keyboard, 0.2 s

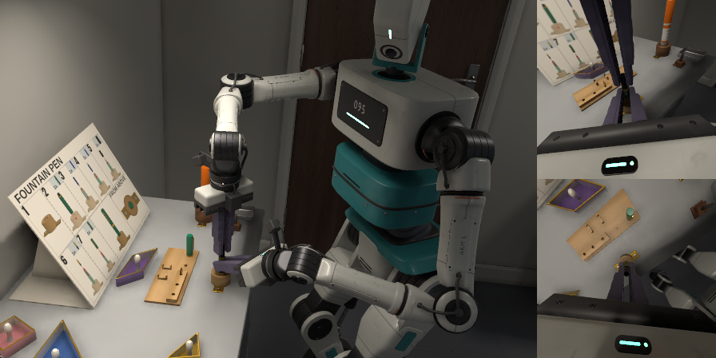R -58 682 974, 0 100 0, 76 0 64, 12. L -56 729 972, -67 47 58, 65 0 76, 15. Camera 782, 3 45 89, 100 -7 0

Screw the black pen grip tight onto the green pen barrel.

R> e2 x5 L> x14
